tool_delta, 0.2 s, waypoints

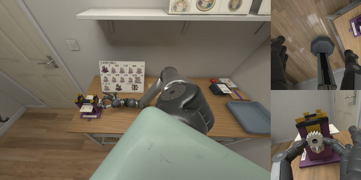R -259 583 399, -100 1 5, 5 14 99, 30, tips 0 -27 145, 23 78 145, 0 21 146, -23 77 146. L -549 330 85, 0 100 0, 59 0 81, 126, tips 0 76 145, 23 -74 147, 0 -74 147, -23 -74 147. Base. Head -54 48. Camera 703, 0 75 67, 100 0 0

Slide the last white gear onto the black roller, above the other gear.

R501500504500500500485t500508498i500499500m500487496r500500500 L500500500 B500500500
